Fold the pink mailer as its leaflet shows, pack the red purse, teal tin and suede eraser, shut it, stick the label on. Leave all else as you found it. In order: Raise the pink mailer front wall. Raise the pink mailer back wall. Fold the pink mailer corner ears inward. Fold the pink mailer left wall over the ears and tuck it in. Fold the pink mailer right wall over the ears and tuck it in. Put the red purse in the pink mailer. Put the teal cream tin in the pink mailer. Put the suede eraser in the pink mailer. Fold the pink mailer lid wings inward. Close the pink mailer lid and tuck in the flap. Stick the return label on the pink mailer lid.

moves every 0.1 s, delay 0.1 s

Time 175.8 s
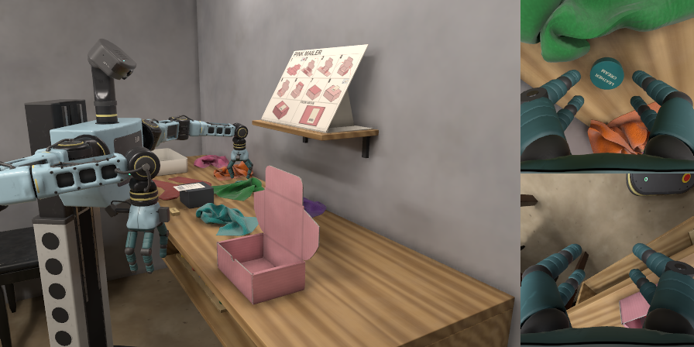C514 R436601466500600500514500599059t519463631i519538631m481538631r481462631e365552438 L476619739500599514400499508059t518537631i519462631m481462631r481539631e413555688

L498524500m500499500
L499525500i500499500r500501500
L499518500m500499500
Li500499500
hold
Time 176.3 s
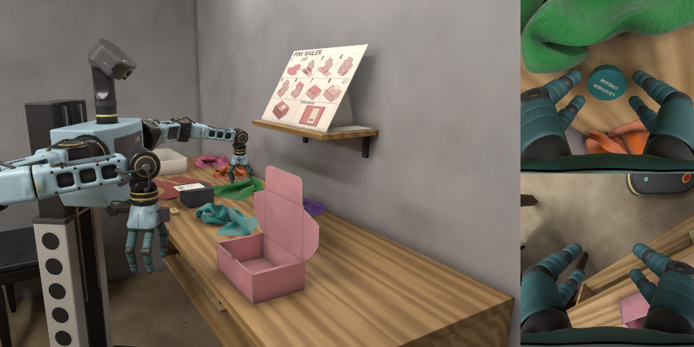C514 R436601466500600500514500599059t519463631i519538631m481538631r481462631e365552438 L476626739500599514400499508058t518537631i519463631m481462631r481537631e414557688

hold
hold
Lt500494500i500506500m500506500r500494500
Lt500488500i500512500m500512500r500488500
Lt500488500i500512500m500512500r500488500
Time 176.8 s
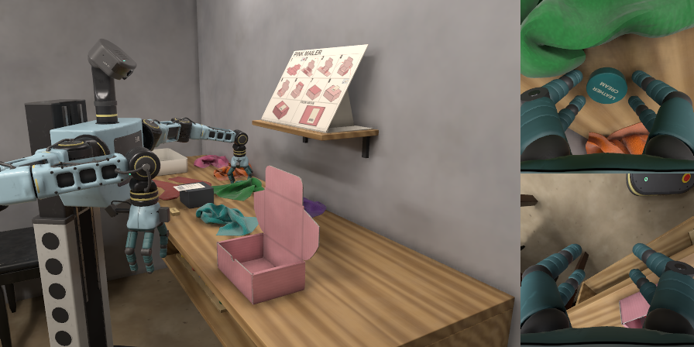C514 R436601466500600500514500599059t519463631i519538631m481538631r481462631e365552438 L476627739501599514400499508057t518536631i519463631m481463631r481537631e415557688

Lt500488500i500512500m500512500r500488500
Lt500498499i500504499m500504499r500496499
Lt500496499i500508498m500508498r500492498
Lt500492498i500513496m500514496r500487496
Lt500491498i500514496m500514496
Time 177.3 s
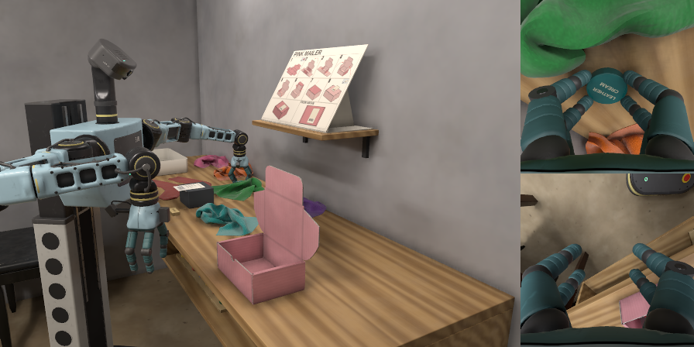C514 R436601466500600500514500599059t519463631i519538631m481538631r481462631e365552438 L476627739501599514400499508035t519525631i519474631m481474631r481526631e415557688

L498497499500499499500
L491485497
L484472492
L477464477499499499500t500492497i500513496r500493498
L475463460499499499500t500493498m500510497r500490497
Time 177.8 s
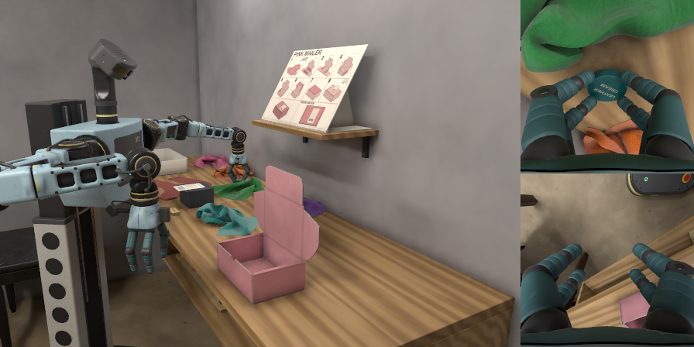C514 R436601466500600500514500599059t519463631i519538631m481538631r481462631e365552438 L474623738501599514400500507028t519522630i519478630m481479630r481521630e411555689

L478469442
L484476431e459480500
L489483424499499500500e467485498
L493487422e476491498
L494490421e484493498
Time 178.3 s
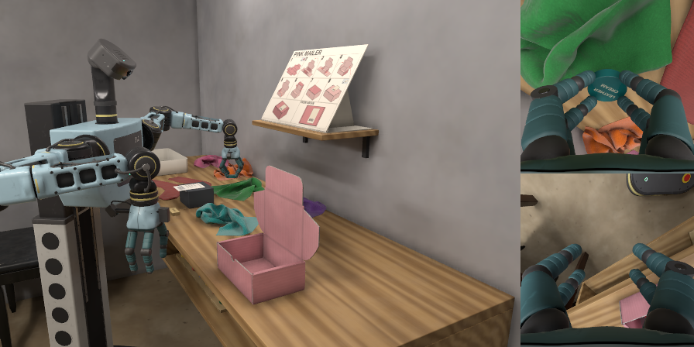C514 R436601466500600500514500599059t519463631i519538631m481538631r481462631e365552438 L467612718502599514400501506026t519521630i519479630m481479630r481521630e393545690

L496491421e492497499
L496491421
L497492421499501501500
L498492421
L498493421
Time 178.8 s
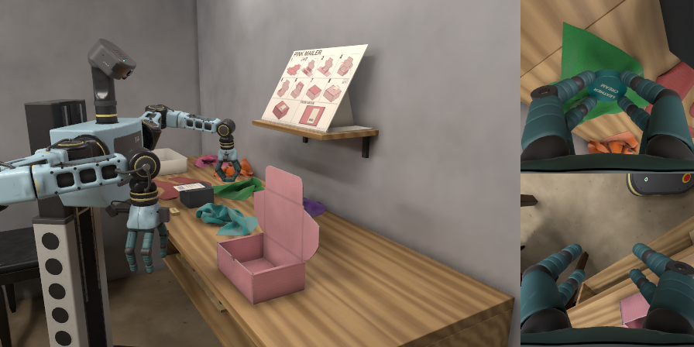C514 R436601466500600500514500599059t519463631i519538631m481538631r481462631e365552438 L466608684502599514400501506026t519521630i519479630m481479630r481521630e390543690

L498493422
L497494421
L497494421
L498494421
L498493422
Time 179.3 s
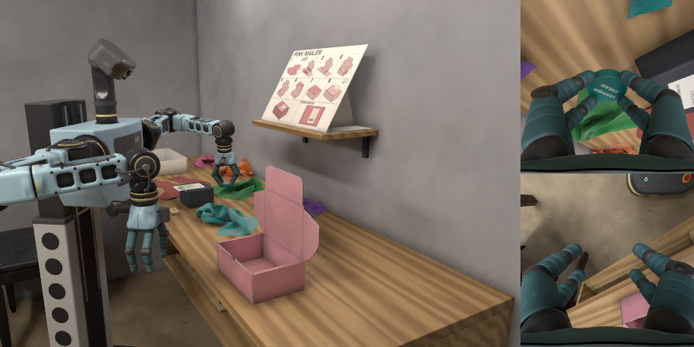C514 R436601466500600500514500599059t519463631i519538631m481538631r481462631e365552438 L465606654501599514400501507026t519521630i519479630m481479630r481521630e400547690

L498493422
L498493422e569530476
L497494422500501500500e572528467
L497494422e573523457
L497494422e570514450
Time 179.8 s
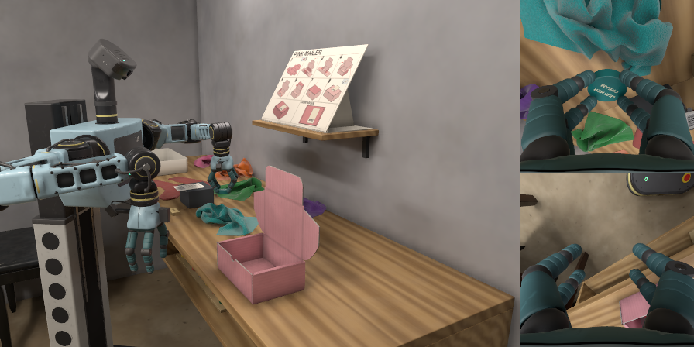C514 R436601466500600500514500599059t519463631i519538631m481538631r481462631e365552438 L465604623501599514400500507026t519521630i519479630m481479630r481521630e425559684

L497493422e565500446
L497493423e559484442
L497494427e550474443
L498495436e540467447
L498496456e524473461
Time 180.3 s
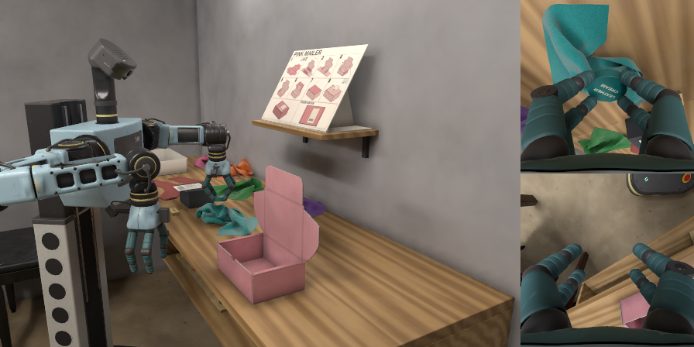C514 R436601466500600500514500599059t519463631i519538631m481538631r481462631e365552438 L464601593501599515400500508026t519521630i519479630m481479630r481521630e451559662

L499498476e512484479
Le504493492
hold
hold
hold
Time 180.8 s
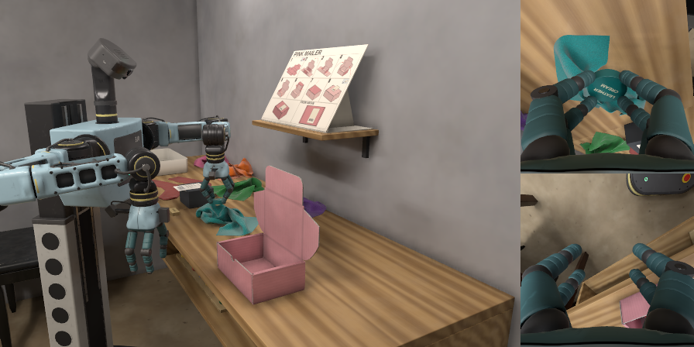C514 R436601466500600500514500599059t519463631i519538631m481538631r481462631e365552438 L464601584501599515400500507026t519521630i519479630m481479630r481521630e457552652

Li501510497m501510497r501489496
hold
L499500502
L499500503i501510497m501510497r501489496
Li501510497m501510497r501489496
Li501510497m501510497r501489496
Li501510497m501510497r501489496
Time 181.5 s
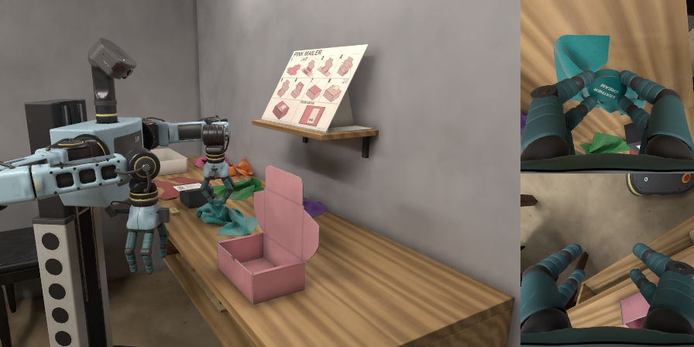C514 R436601466500600500514500599059t519463631i519538631m481538631r481462631e365552438 L464601585501599514400500507026t519521630i519478630m481479630r481521630e457552653

Li501510497m501510497r501489496
Li501510497m501510497r501489496
Lt499494498i501510497m501510497r501489496
Li501510497m501510497r501489496 B500498501
Li501510497m501510497r501489496 B500493504
Li501510497m501510497r501489497 B501486509
L499499499i501510497m501510497r501489497 B501478515
Li501510497m501510497r501489497 B501471520
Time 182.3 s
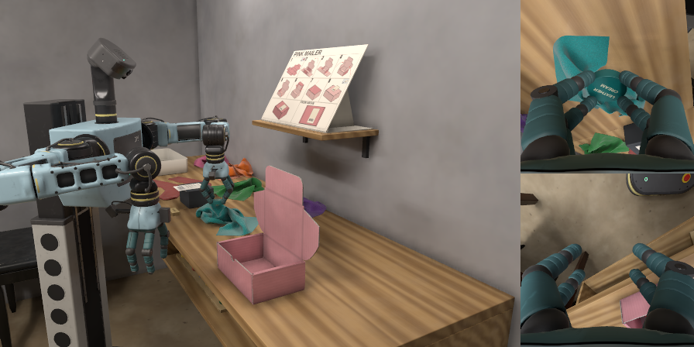C514 R437600465500600500513500599059t519463631i519538631m481538631r481462631e366552435 L463601584501599514400500506026t519521629i519478630m481479630r481521630e456552651

Li501510497m501510497r501489497 B501464524
Li502510497m502510497r501489496 B502458528
Li502510497m502510497r502489496 B503452532
Li502510497m502510497r502489496 B503447535
Li502510497m502510497r502489496 B503442538
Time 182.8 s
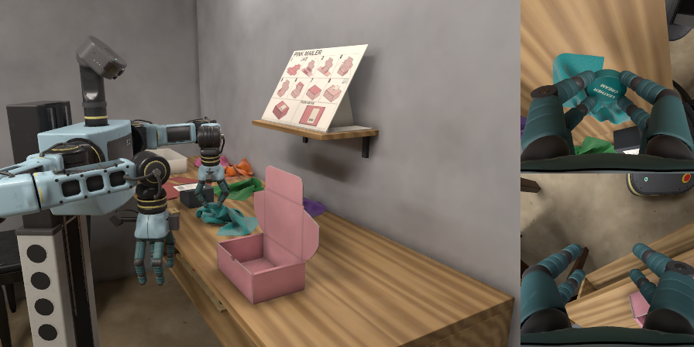C514 R445601451500600500503500600059t519463631i519538631m481538631r481462631e377552416 L460601572500599514400500497026t519521629i519478630m481479630r481521630e446552639

Li502510497m502510497r502489496 B504439541
Li502510497m502510497r502489496 B505436543
Li502510497m502510497r502489496 B505434545
Li502510497m502510497r502489496 B504432545
Li502511497m502510497r502489496 B504432546
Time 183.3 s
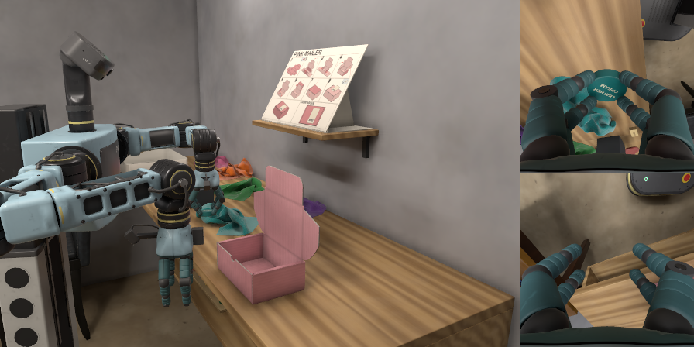C514 R461601431500600500488500599059t519463631i519538631m481538631r481462631e399552386 L458601553498599514402500482026t519521629i519478630m481479630r481521630e434552617

Li502511497m502510497r502489496 B505432545
Li502510497m502510497r502489496 B505434544
Lt499495499i502510497m502510497r502489496 B504436543
Li502511497m502510497r502489496 B504439541
Li502511497m502510497r502489496 B503442539
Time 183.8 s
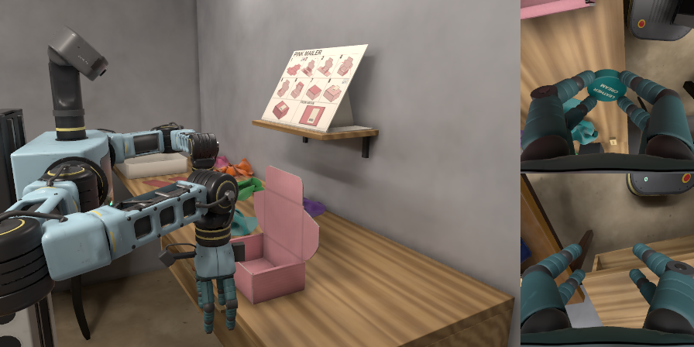C514 R481601412500600500472500596059t519463631i519538631m481538631r481462631e428552358 L458601532495599514406500466026t519521629i519478630m481478630r481521630e424552591

Li502510498m502511497r502489497 B503447535
Li502510498m502511497r502489497 B502452532
Li502510497m502511496r502489496 B502458528
Li502510497m502510496r502489496 B502465524
Li502510497m502510496r502489496 B502472519
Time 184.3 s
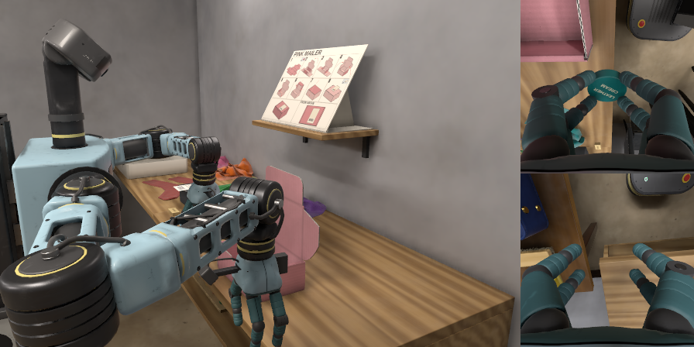C514 R499601400500600500460500592059t519463631i519538631m481538631r481462631e452552339 L461601516494599513411500455026t518521630i519479630m481478630r481521630e419552571

Li502509497m502510497r502489496 B501478514
Li502509497m502510497r502489496 B500485510
Li502510497m501510497r501489496
Li501510497m501510497r501489496
L498500502499500500500i501510497m501510497r501489496
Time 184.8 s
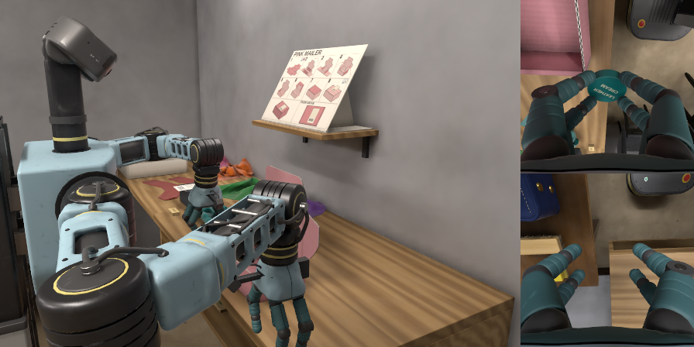C514 R506601396500600500456500590059t519463631i519538631m481538631r481462631e462552333 L462601510493599513413500450026t518521630i519479630m481478630r481521630e418552563

Li501510497m501510497r501489496
Li501510497m501510497r501489496
Li501510497m501510497r501489496
Li501510497m501510497r501489496
Li501510497m501510497r501489496
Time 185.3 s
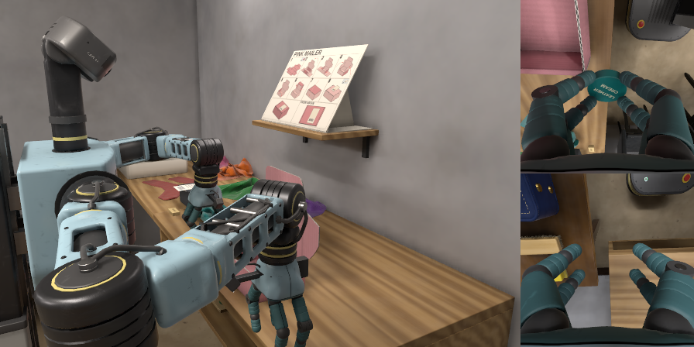C514 R505601396500600500456500590059t519463631i519538631m481538631r481462631e462552333 L462601511493599512413500450026t518521630i519479630m481478630r481521630e418552563

Lt500494498i501510497m501510497r501489496
Li501510497m501510497r501489496
Li501510497m501510497r501489496
Li501510497m501511497r501489496
Li501510497m501511497r501489496
Li501510497m501511497r501489496
L501499500500505500500i501510497m501511497r501489496
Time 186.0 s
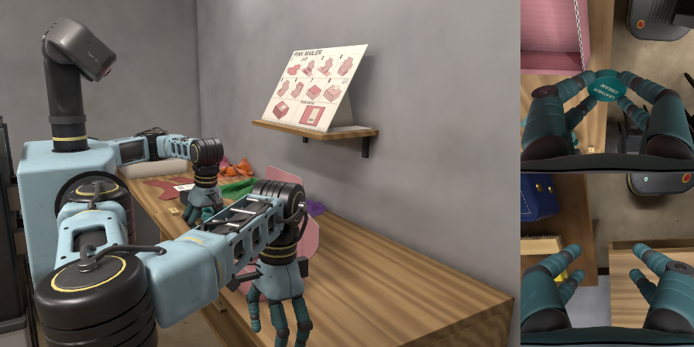C514 R505601396500600500456500590059t519463631i519538631m481538631r481462631e462552333 L462601510493599512413500450026t518521629i519479630m481478630r481521630e418552563

L508499499500516501500i501510497m501511497r501489496
L514499497501527502500i501510497m501511497r501489496
L519499496501535503500i501510497m501511496r501489496
L521499496501538503500i501510497m501511496r501489496
L521499496501540503500i501510497m501511496r501489496
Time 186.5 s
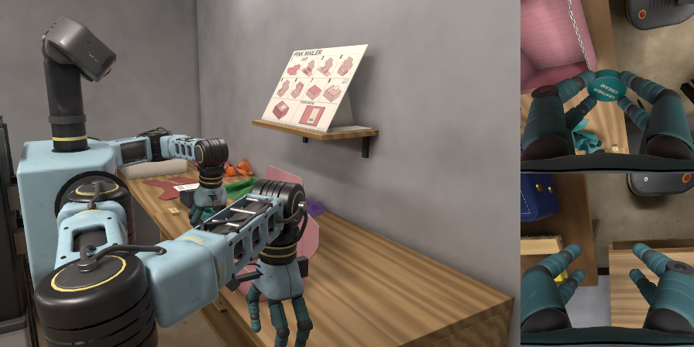C514 R505601396500600500456500590059t519463631i519538631m481538631r481462631e462552333 L467601510494599514403498476026t518521629i519479630m481478630r481521630e421552561

L521499496501540503500i501510497m501510496r501489496
L521499496501540502500i501510497m501510497r501489496
L521499496501540502500i501510497m501511497r501489496e512496491
L521499496500540502500i501510497m501511497r501489496e511496491
L521499496501540503500e510495492
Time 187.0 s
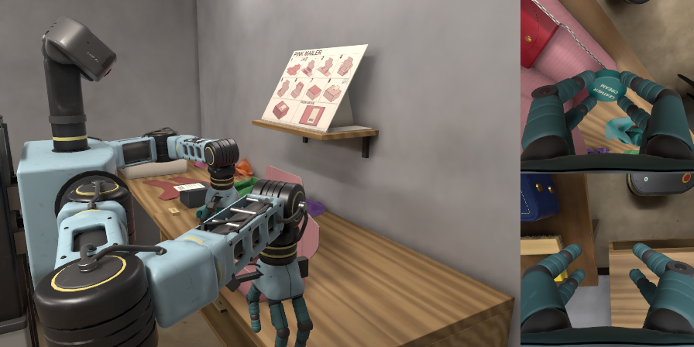C514 R505601396500600500456500590059t519463631i519538631m481538631r481462631e462552333 L476600508499598518405493530026t518521629i519479630m481478630r481521630e427552557

L521499497501540503500e510495491
Re501502500 L521499497501541503500
L522499497501541503500
L520498497501537502500
L515499497500529502500
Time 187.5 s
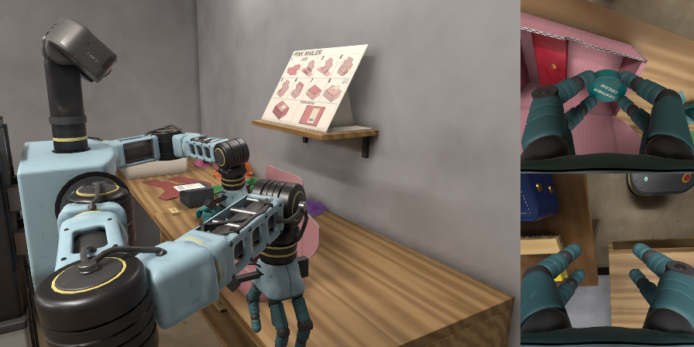C514 R505601396500600500456500590059t519463631i519538631m481538631r481462631e462552333 L485600506504598518435489575026t518521629i519479630m481478630r481521630e431549554

L509499498500520501500
hold
L501500500
hold
hold
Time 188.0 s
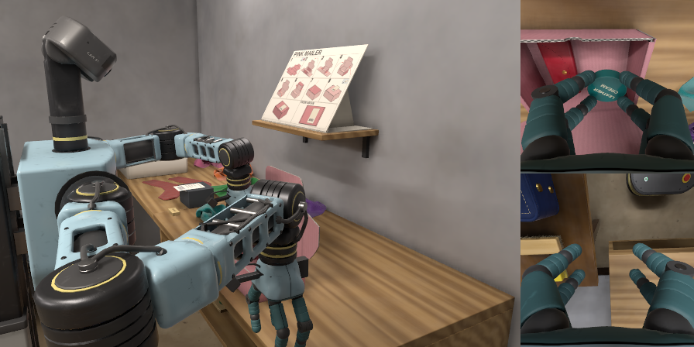C514 R505601396500600500456500590059t519463631i519538631m481538631r481462631e462552333 L488600506506598517453488588026t518521629i519479630m481478630r481521630e432549552

hold
L513503508
L526507516
L537513521
L537519522
L527531516500501499500
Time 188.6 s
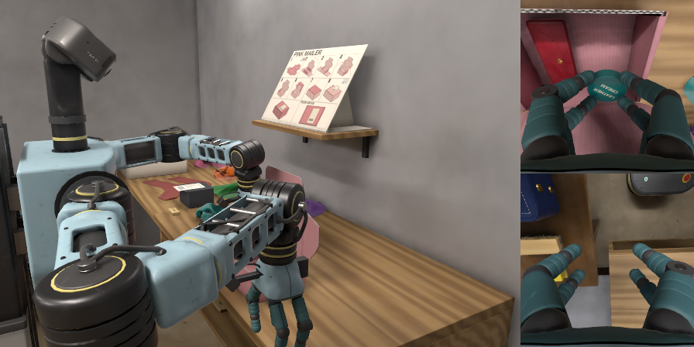C514 R505601396500600500456500590059t519463631i519538631m481538631r481462631e462552333 L496603510506598517454488588026t518521629i519479630m481478630r481521630e434550551

L515543510
L505551505
L500552502
L499541501
L499527500
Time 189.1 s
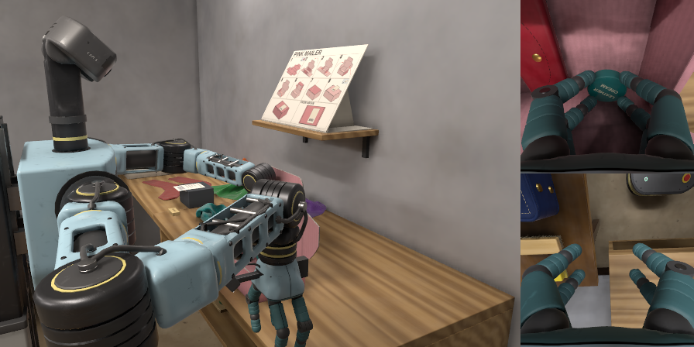C514 R505601396500600500456500590059t519463631i519538631m481538631r481462631e462552333 L502618513506598517454488588026t518521629i519479630m481478630r481521630e436558548

L499514500
hold
hold
L498504501500500501500
hold
hold
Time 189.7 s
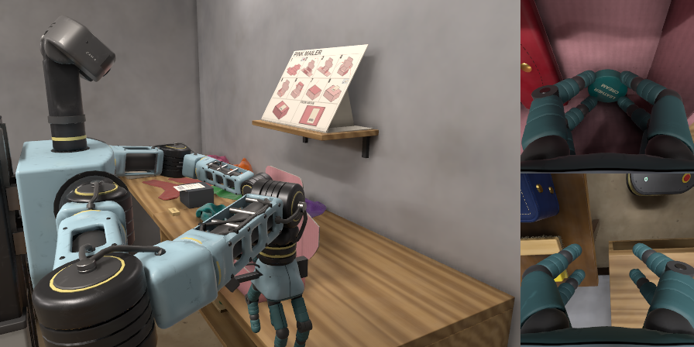C514 R505601396500600500456500590059t519463631i519538631m481538631r481462631e462552333 L502624513508598517454489588026t518522629i519479630m481479630r481522630e436561548

L499503501t500494499i500510497m500510497r500489497
L499498501t500498499i500505498m500506498r500493498
L499480501t500504501i500497501m500497501r500502501e502487500
L498460501t500508501i500490501m500490501r500508501
L496443502500499500500t500509501i500489501m500489501r500509501
L491440506500497500500t500506501i500492501m500492501
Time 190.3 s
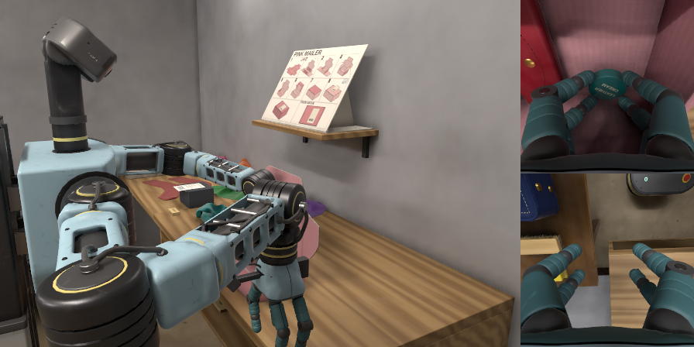C514 R506601397500600500456500590059t519463631i519538631m481538631r481462631e462552333 L502620513507598517454488588033t519526630i519476630m481477630r481524630e436558548

L478454520499492500500
L464472536497486500500i500499500
L454487549497481499500
L449495557496478499500e443499540
L448499560497477499500
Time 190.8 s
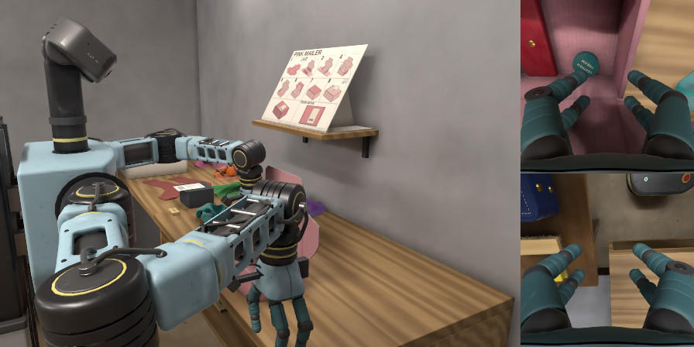C514 R505601396500600500456500590059t519463631i519538631m481538631r481462631e462552333 L494604522506599516444490582046t519532631i519469631m481469631r481531631e427552557

L449502561497476500500
L450504562497476500500
L451506563497475500500
L452507563497475499500
L452507563497475499500
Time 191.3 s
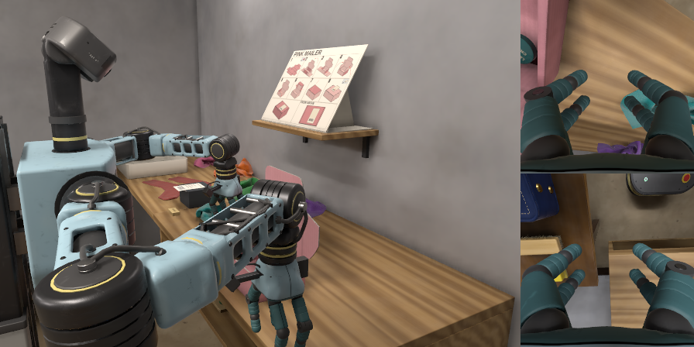C514 R505601396500600500456500590059t519463631i519538631m481538631r481462631e462552333 L475604546503599512421495561046t519532631i519469631m481469631r481531631e403553569

L453508563497476499500
L454508563497476500500
L454508563498476500500
L454508563498476500500
L454508563498476499500
